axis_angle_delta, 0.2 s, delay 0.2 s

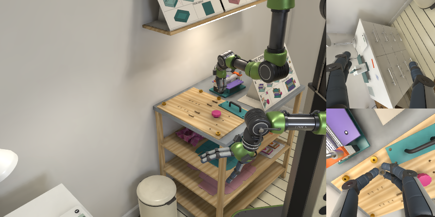R 198 -587 98, -2 -3 -100, -16 99 -2, 6, tips 0 -12 145, 12 10 146, -12 12 146. L 416 192 198, 76 -7 -65, -64 6 -76, 126, tips 0 75 145, 12 -74 147, -12 -74 147. Base. Camera 657 1027 996, -6 -85 -52, -99 10 -6

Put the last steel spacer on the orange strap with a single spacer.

right position: -7.0 -7.3 4.4; rotation: 0.05 0.05 -1.00 14.7; gripper: 0.0; thumb: 0.0 0.4 -0.1; index: 0.0 -0.2 -0.1; middle: 0.0 -0.4 -0.1
left position: 0.0 0.0 0.0; rotation: 0.73 0.68 -0.01 0.1; index: 0.0 0.0 0.0; middle: 0.0 0.0 0.0
base: 0.0 0.0 0.0
